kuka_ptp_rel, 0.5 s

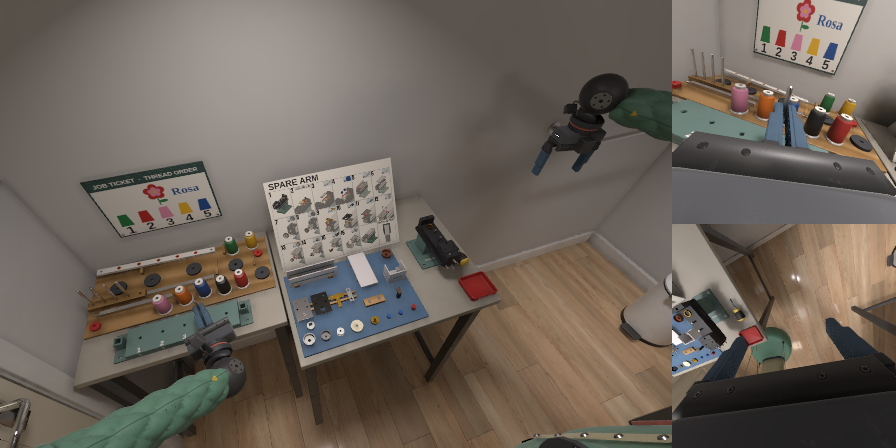R joints 86 58 -79 106 -90 98 -132, 755 -341 1189, 0 0 -100, 0 -100 0, 110. L joints 35 87 -86 115 -48 -74 137, 592 673 938, 90 44 1, 44 -90 0, 6. Torso joints 801. Base. Camera 125 361 1722, 68 -9 -73, -13 -99 0

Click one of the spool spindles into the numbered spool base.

L: PTP_REL {A1 -0.30, A2 -0.42, A3 -0.10, A4 -0.56, A5 -0.27, A6 -0.14, A7 0.36}
L: GRIP(0.0)
